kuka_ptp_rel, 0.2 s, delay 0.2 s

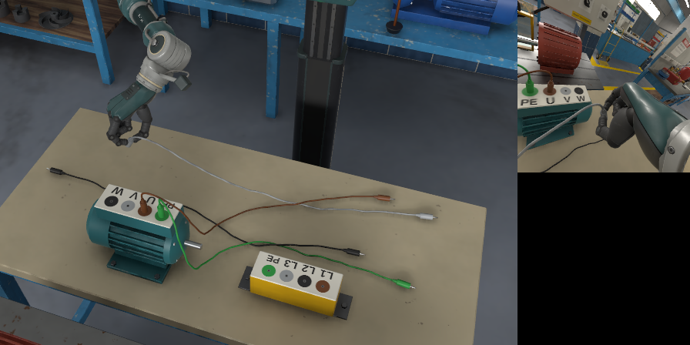R joints 55 61 -62 109 25 -80 92, 599 -312 230, 27 -1 -96, 72 -66 21, 3, tips 17 34 106, 18 58 108, 6 45 63, -10 43 56, -22 42 51. Torso joints 844. Base. Camera 1405 207 1163, -64 -18 -75, -27 96 0

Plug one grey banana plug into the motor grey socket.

PTP_REL {A1 -0.93, A2 -3.58, A3 2.06, A4 -4.73, A5 -1.73, A6 2.83, A7 5.71}
GRIP(0.0)
